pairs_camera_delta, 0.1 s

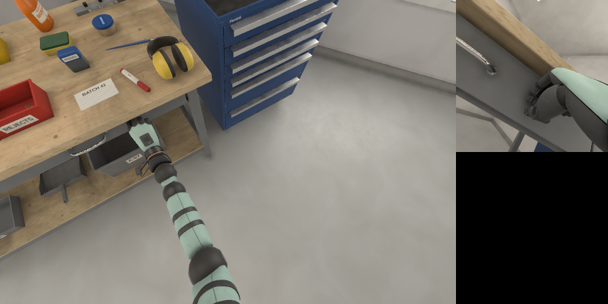R -355 -107 705, -47 -56 68, -23 -67 -71, 8, tips 15 34 124, 21 57 125, 5 58 125, -11 40 66, -27 38 60. Base. Head -11 69. Camera 1193, 0 -36 -93

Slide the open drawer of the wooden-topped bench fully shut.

position x=+17 y=+27 z=-13 rotation rx=-0.1 ry=+0.0 rz=+0.0 grip=+24 thumb thumb_x=+0 thumb_y=-9 thumb_z=+0 index index_x=+2 index_y=+21 index_z=+1 middle middle_x=+0 middle_y=+14 middle_z=+1 ring ring_x=+0 ring_y=+0 ring_z=-1 little little_x=+0 little_y=+0 little_z=+0 | base forward=+0 left=+0 turn_left=+0.0
